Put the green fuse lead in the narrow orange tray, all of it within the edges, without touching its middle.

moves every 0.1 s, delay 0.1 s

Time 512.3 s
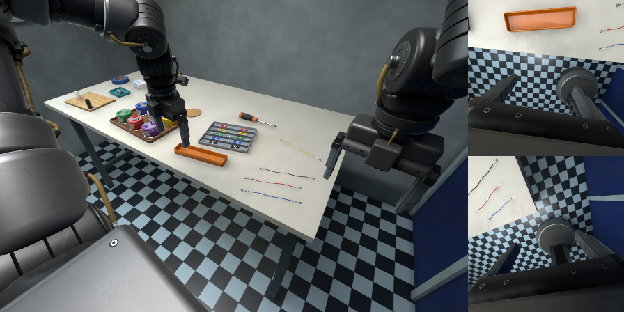C539 R558573313500600500577500436110e569481248 L455589378500600500577500436110e413497336

hold
R500503500 L500502500
R500510500e500509500 L500509500e500509500
R500519500e500518500 L500519500e500518500
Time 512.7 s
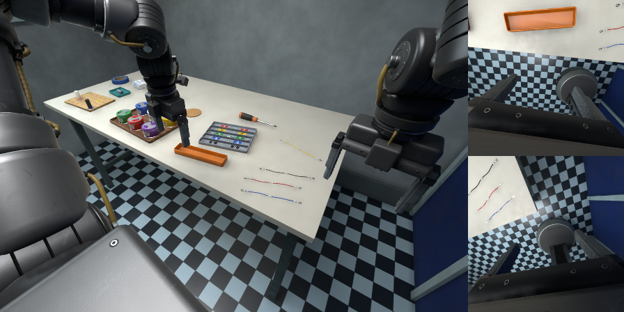C539 R558574313500600500577500436110e569481248 L455589378500600500577500436110e413497337

R500525500e500525500 L500526500e500525501
R500526500e501525501 L500527500e500526501
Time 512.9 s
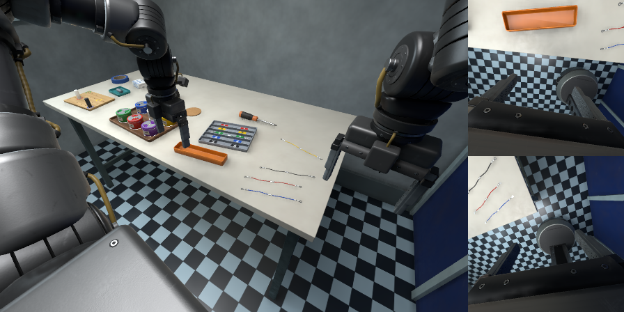C539 R558574313500600500577500436110e569481248 L455590378500600500577500436110e413497337

R500525500e501524500 L500524499e500525500
R500518499e499522498 L500518499e500521498
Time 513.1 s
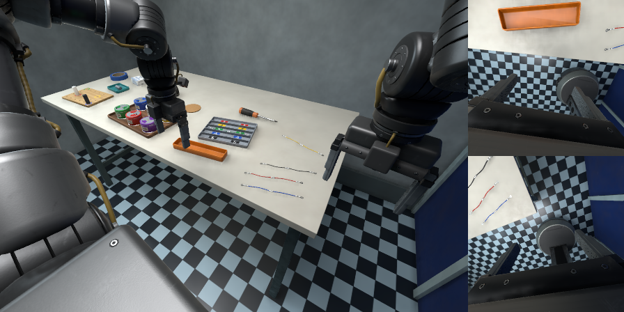C539 R558575313500600500577500436110e569482248 L455590378500600500577500436110e413498337

R500509500
L500502500
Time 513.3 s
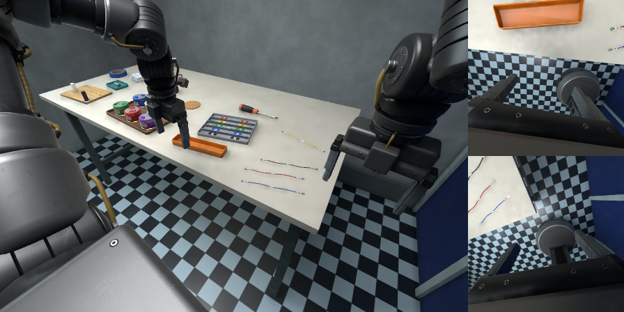C539 R558574313500600500577500436110e569481248 L455590378500600500577500436110e413497337

hold
hold
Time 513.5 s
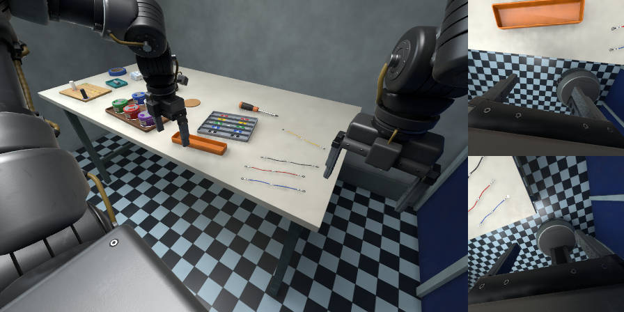C539 R558573313500600500577500436110e569481247 L455589378500600500577500436110e413497336

hold
hold
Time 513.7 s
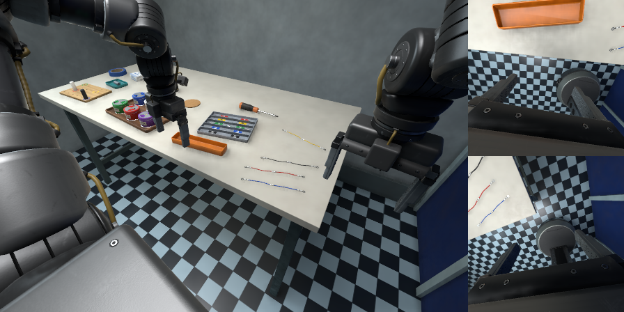C539 R558573313500600500577500436110e569481248 L455589378500600500577500436110e413497337

L501500500
L501500502501501499500
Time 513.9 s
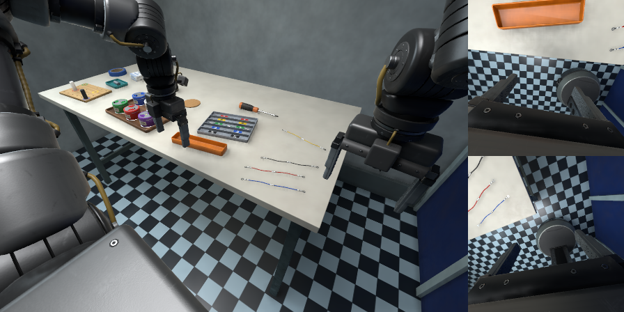C539 R558574313500600500577500436110e569481248 L455589378500600500577500436110e413497336

L501500505502502497500
L501500510504504495500
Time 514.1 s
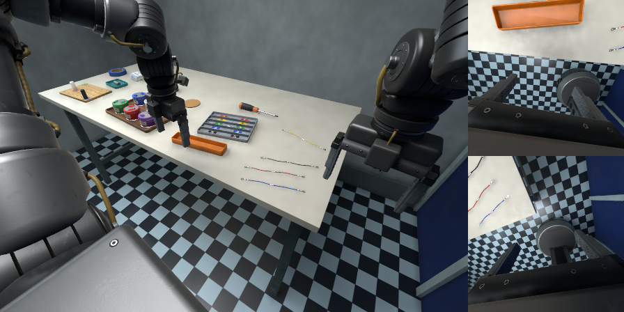C539 R558574313500600500577500436110e569481248 L456589379501600501576500435110e413497337

L502500515506506494500
L503500519508508492500
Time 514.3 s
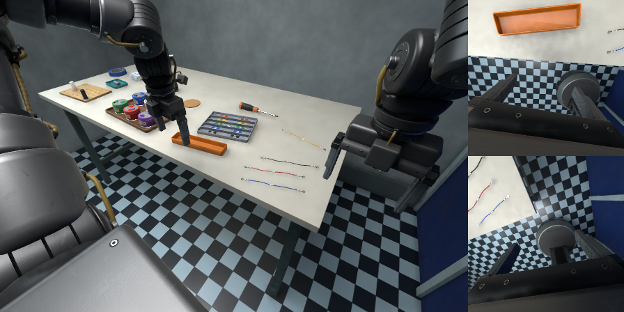C539 R558574313500600500577500436110e569481248 L456589381505600503574499433110e411498336

L504499523510509491500
L505499528513510489500
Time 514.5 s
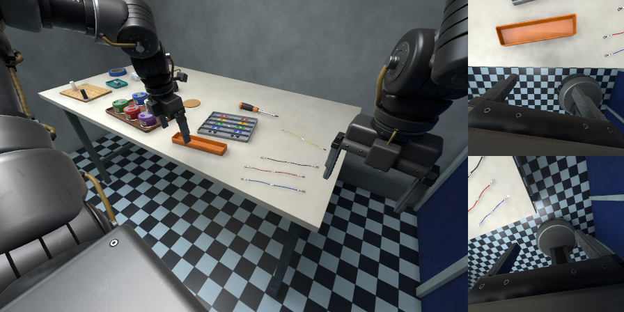C539 R558574313500600500577500436110e569481248 L457589385510599509570499429110e408500336

L506498533515511488500e472528499
L506497536518511488500e470534500
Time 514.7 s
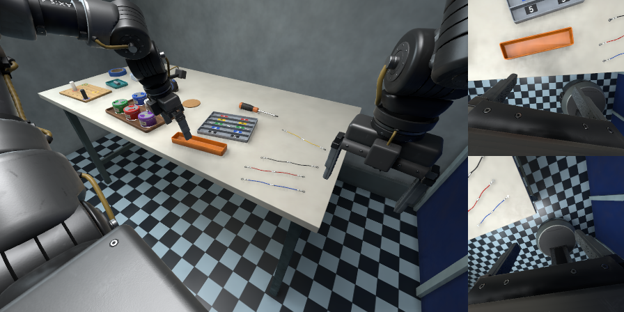C539 R558574313500600500577500436110e569481248 L457589389516598514567500425110e403504336

L506495539520512488500e470539500
L506493543523512489500e472541500
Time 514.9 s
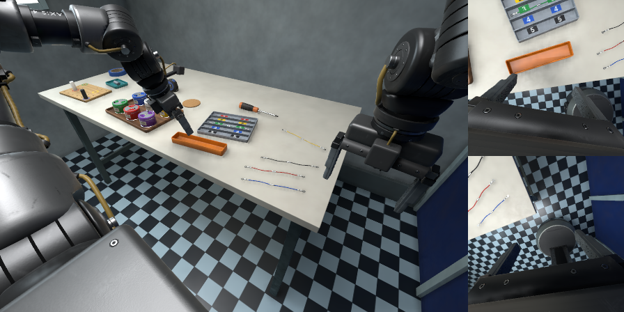C539 R558573313500600500577500436110e569481248 L459588398528593526559505420110e398510336

R501500499 L507492546525511489500e474547501
L507490548527509490500e478551503
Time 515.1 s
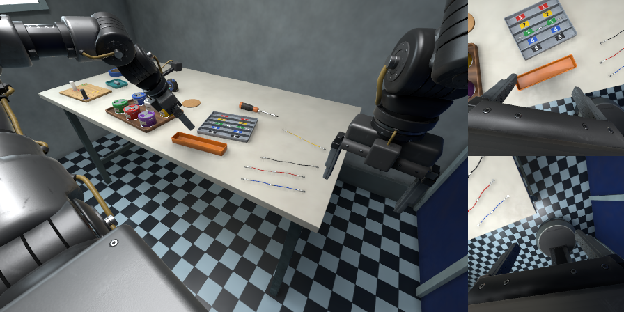C539 R558573313500600500577500436110e569481248 L460587406537585537553513416110e393518336

L508489550529507491500e482557505
L508488551531505494500e488559507
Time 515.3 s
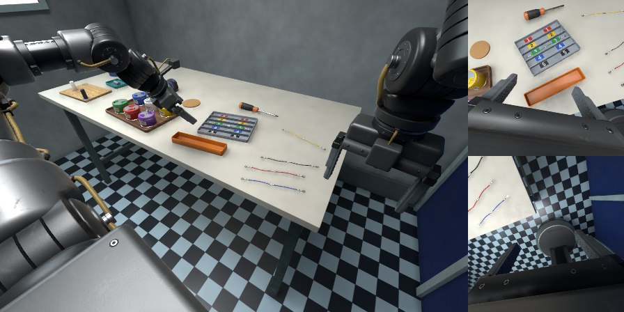C539 R558573313500600500577500436110e569481248 L461585415545575549549524416110e388527336

L509488551531503496500e495563510
L511489549530501498500e503566513
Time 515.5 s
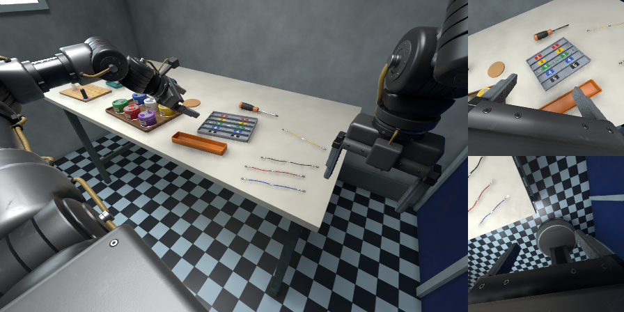C539 R558573313500600500577500436110e569481247 L463582425550562561548539421110e386538337

R500500500 L514489548529498500500e511568516
L517490547528495502500e523566519
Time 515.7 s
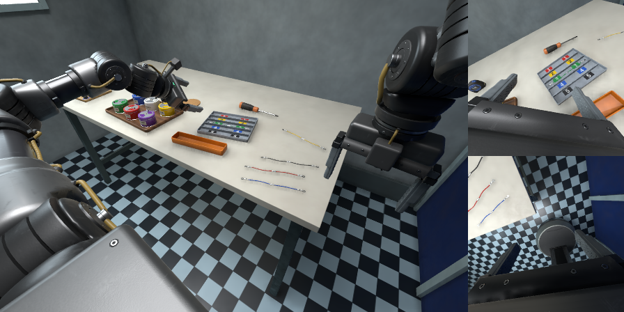C539 R558573313500600500577500436110e569481247 L465581435551548571548553430110e386551340

L524489544526493504500e533561522
L529492539522491506500
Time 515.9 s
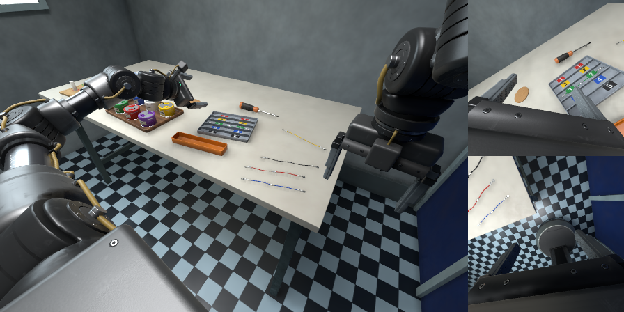C539 R558573313500600500577500436110e569481248 L468579444547535581549566442110e390564343

L536491534518490508500
L544490528515490510500e561544525
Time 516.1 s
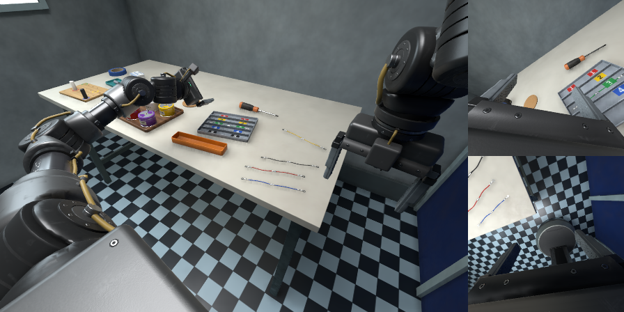C539 R558573313500600500577500436110e569481247 L474577451541526587549575455110e397574348

L552488521511490513500e568537524
L560487514507491515500e576529523
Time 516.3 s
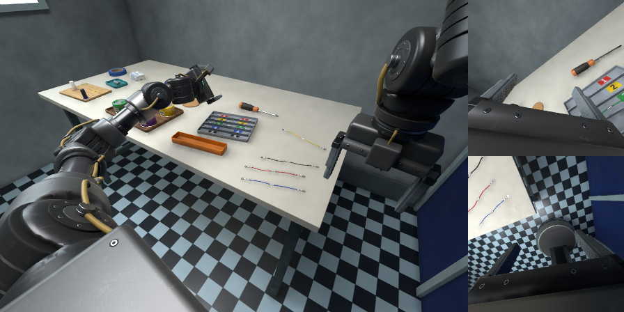C539 R558573313500600500577500436110e569481247 L482575456534520592546582465110e408583353

L568483506504493516500e582517522
L576479497501495517500e585507518
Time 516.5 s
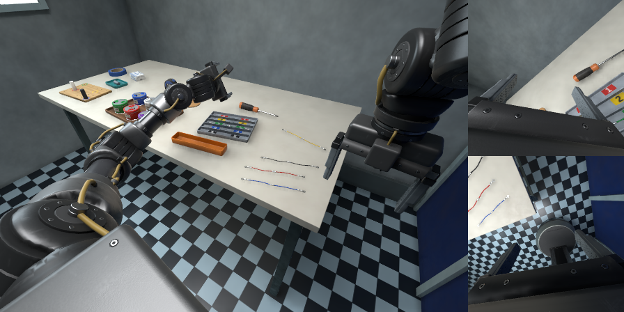C539 R558573313500600500577500436110e569481247 L491574459528520594541586470110e422589357

L580474487499498519500e587497514
L554478489496496519500e572493508
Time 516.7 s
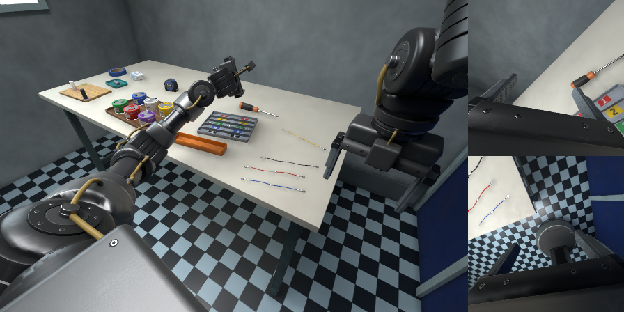C539 R558573313500600500577500436110e569481247 L508569458522523595529591472110e438591361

L509493500491491518500e550494503
L471511510486487516500e531499499
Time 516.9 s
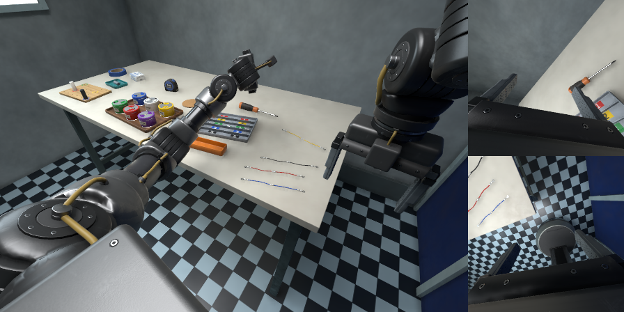C539 R558573313500600500577500436110e569481248 L518565456516528595517593469110e453589363

L460525510482488514500e522501498
L467532504477491512500e524497498
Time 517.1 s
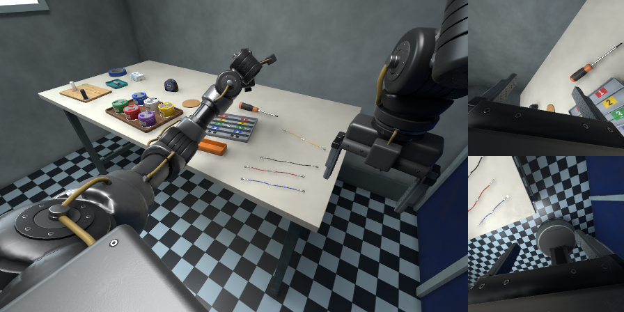C539 R558573313500600500577500436110e569481248 L511568459504539592511591461110e461589363

L480533497471495508500e531487501
L495532488466499504500e538478501
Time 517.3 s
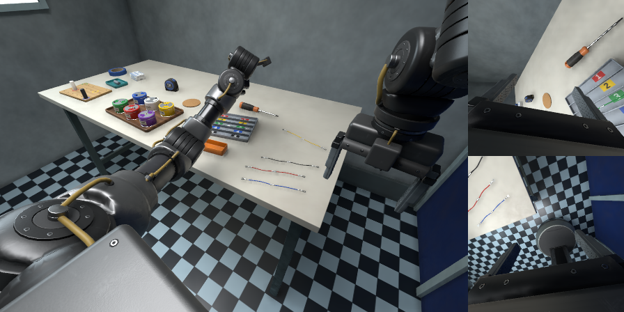C539 R558573313500600500577500436110e569481247 L506574459497553585507585447110e465589362

L509532478463503501500e540473500
L521530469463507499500e539470499
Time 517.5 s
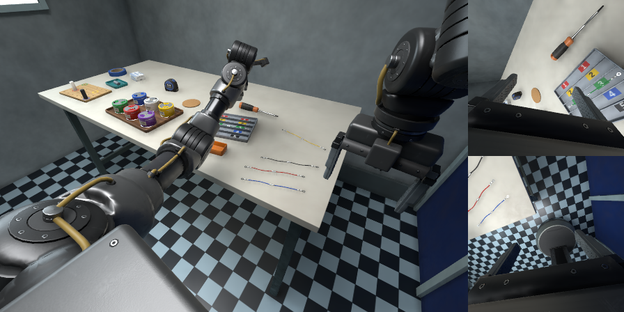C539 R558573313500600500577500436110e569481248 L505581457496571570505570429110e472585363

L527525464466511498500e535470498
L521516472474513500500e523473499
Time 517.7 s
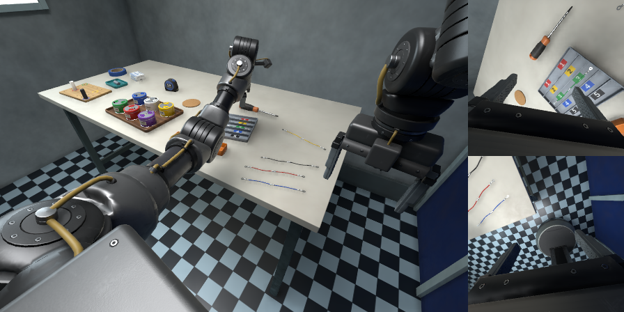C539 R558573313500600500577500436110e569481247 L510587450500587550501550414110e480580362

L510509484482513502500
L501506492487512503500
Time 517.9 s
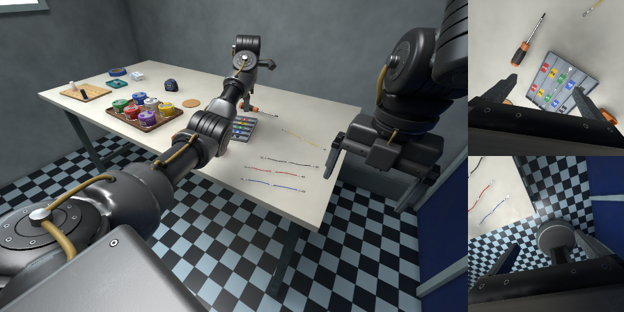C539 R558573313500600500577500436110e569481248 L513590445504593535493536407110e485575362

L500504494490511503500
L501503493491511502500
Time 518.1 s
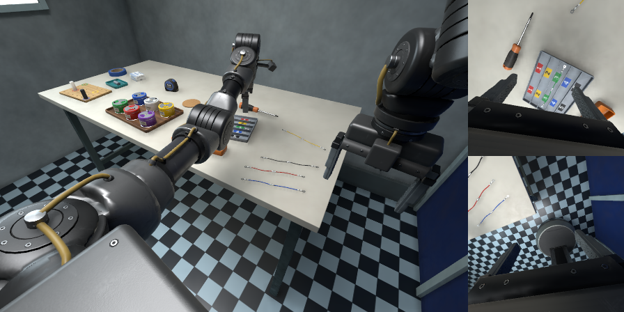C539 R558573313500600500577500436110e569481248 L514591444504596527485528405110e486570362

L503502493493510502500
L503502493494508501500
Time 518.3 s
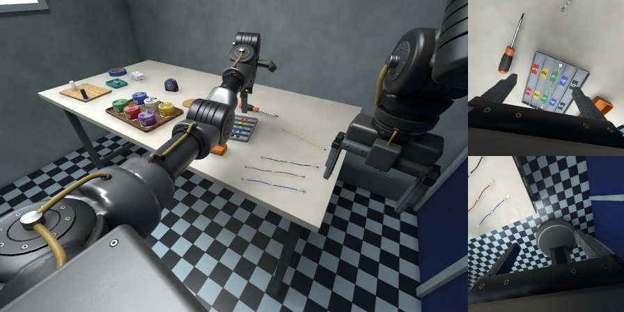C539 R558573313500600500577500436110e569481248 L514591443505598521478522405110e486567363

L502501495495506501500
L501501496496504500500
